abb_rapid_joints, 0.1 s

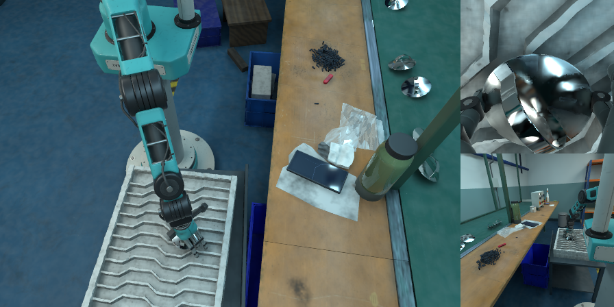R joints -26 96 48 -2 35 -26, 549 266 547, 0 3 -100, 60 80 2, 74, tips 0 -49 121, 19 66 122, 0 40 123, -19 66 122. Camera 893 453 1585, -55 -8 -83, -14 99 0
MoveAbsJ [-26.0,96.1,48.2,-1.5,34.8,-26.3], vmax, fine, tool0;
g_MoveTo 73.5;
Set_thumb [0.0,-48.6,121.5];
Set_index [19.3,65.7,121.9];
Set_middle [0.0,39.8,122.7];
Set_ring [-19.3,65.7,121.9];

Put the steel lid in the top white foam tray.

MoveAbsJ [-26.0,96.6,47.6,-1.6,34.8,-26.3], vmax, fine, tool0;
g_MoveTo 58.7;
Set_thumb [0.0,-39.9,122.4];
Set_index [19.3,65.6,122.0];
Set_middle [0.0,27.4,122.8];
Set_ring [-19.3,65.6,122.0];
